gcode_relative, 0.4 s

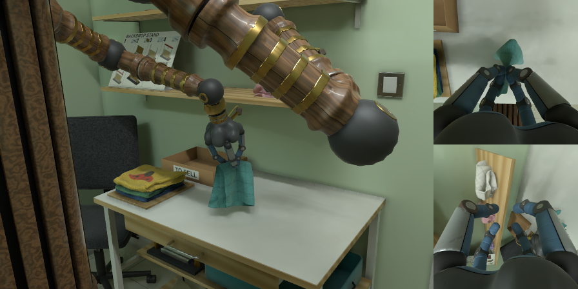R 683 -204 478, 77 17 -61, -57 61 -56, 49, tips 0 -34 179, 35 0 179, 0 34 179, -35 0 179. L 641 -8 195, 37 0 -93, 66 -71 26, 4, tips 0 12 182, 12 -1 181, 3 -12 179, -10 2 180. Base. Camera -357 -725 617, 76 59 -28, 61 -79 -4

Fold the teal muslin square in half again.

T1 G91 G1 X0.0 Y0.0 Z0.0 A0.0 B0.0 C0.0 S49.4
T2 G91 G1 X0.0 Y0.0 Z0.0 A0.0 B0.0 C0.0 S0.0
